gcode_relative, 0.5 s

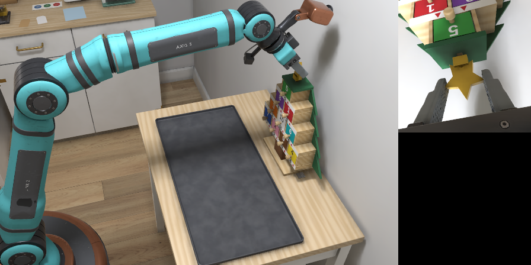R 948 98 359, 66 5 -75, -9 100 0, 48. Camera 487 -849 1050, 13 72 -68, 98 -18 -1

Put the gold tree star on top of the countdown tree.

G91 G1 X-0.1 Y0.4 Z-9.5 A0.0 B0.0 C0.0 S41.3
